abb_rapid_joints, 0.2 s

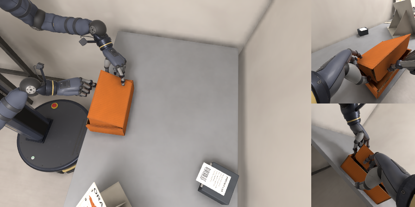R joints -5 9 -55 113 -36 -50 42, 386 77 892, 40 18 -90, 82 36 44, 48, tips 15 4 124, 15 90 125, 6 44 75, -9 41 66, -22 39 60. L joints 1 20 -5 104 58 -60 -10, 487 149 900, -1 -51 -86, -92 35 -19, 44, tips 17 -12 125, 15 -98 124, 6 -43 73, -10 -40 65, -21 -40 59. Torso joints 800. Base. Camera 739 -309 1732, -5 41 -91, 98 18 2
T_ROB_R: MoveAbsJ [-4.8,9.2,-54.6,112.9,-36.2,-50.0,41.9], vmax, fine, tool0;
T_ROB_R: g_MoveTo 47.8;
T_ROB_R: Set_thumb [14.6,4.2,124.0];
T_ROB_R: Set_index [15.2,90.4,124.9];
T_ROB_R: Set_middle [6.5,43.6,74.7];
T_ROB_R: Set_ring [-9.5,40.5,65.7];
T_ROB_R: Set_little [-21.5,39.0,59.8];
T_ROB_L: MoveAbsJ [1.1,20.4,-4.6,104.0,57.8,-60.2,-10.2], vmax, fine, tool0;
T_ROB_L: g_MoveTo 43.9;
T_ROB_L: Set_thumb [17.3,-11.9,124.8];
T_ROB_L: Set_index [15.4,-98.3,124.0];
T_ROB_L: Set_middle [6.0,-43.4,72.7];
T_ROB_L: Set_ring [-9.5,-40.5,65.2];
T_ROB_L: Set_little [-20.9,-39.7,58.8];
Set_torso [799.7];
Set_base [0.0,0.0,0.0];

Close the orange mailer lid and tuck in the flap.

T_ROB_R: MoveAbsJ [-5.2,9.1,-54.6,112.8,-36.7,-49.8,42.1], vmax, fine, tool0;
T_ROB_R: g_MoveTo 49.6;
T_ROB_R: Set_thumb [14.7,4.1,124.0];
T_ROB_R: Set_index [14.2,93.4,124.9];
T_ROB_R: Set_little [-21.4,39.1,59.9];
T_ROB_L: MoveAbsJ [2.2,20.8,-5.8,103.1,56.0,-62.7,-8.0], vmax, fine, tool0;
T_ROB_L: g_MoveTo 44.9;
T_ROB_L: Set_thumb [14.8,-6.9,124.7];
T_ROB_L: Set_index [14.6,-90.1,125.3];
T_ROB_L: Set_middle [6.0,-43.4,72.8];
T_ROB_L: Set_ring [-9.5,-40.5,64.4];
T_ROB_L: Set_little [-20.6,-39.7,58.8];
